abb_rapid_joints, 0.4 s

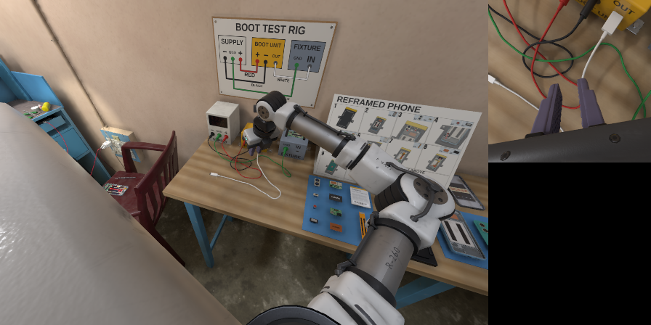R joints 17 92 -80 101 87 -81 21, 695 346 98, 16 30 -94, 90 -44 1, 21. Torso joints 607. Base. Camera 236 50 544, 59 44 -68, 60 -80 0
MoveAbsJ [16.9,92.2,-80.0,101.3,86.7,-81.0,21.1], vmax, fine, tool0;
g_MoveTo 20.5;
Set_torso [606.8];
Set_base [0.0,0.0,0.0];

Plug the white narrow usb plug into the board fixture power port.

MoveAbsJ [9.7,87.1,-78.4,101.8,91.8,-78.3,-2.5], vmax, fine, tool0;
Set_base [0.1,0.0,0.0];
